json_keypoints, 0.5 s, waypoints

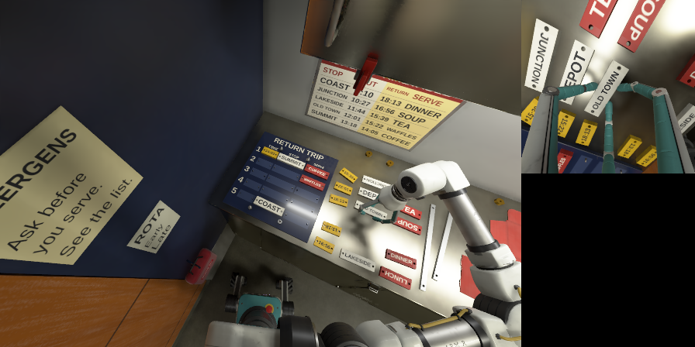R 495 -396 13, 0 0 -100, -93 37 0, 40, tips 0 -29 199, 21 14 198, -20 14 198. Base. Camera 214 -4 820, 45 5 -89, 10 -99 -1
{"arm": {"points": [494.8, -395.7, 132.7, 522.6, -406.7, 12.7, 467.4, -384.3, 12.7], "thumb": [0.0, -29.2, 199.0], "index": [20.6, 13.7, 198.5], "middle": [-20.5, 13.7, 198.2]}, "base": [0.0, 0.0, 0.000]}

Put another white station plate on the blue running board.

{"arm": {"points": [520.1, -334.4, 191.6, 540.3, -342.6, 71.5, 499.0, -325.9, 71.7], "thumb": [0.0, -20.5, 197.3], "index": [17.6, 7.7, 197.4], "middle": [-17.4, 6.6, 197.5]}, "base": [0.2, -0.2, 0.000]}
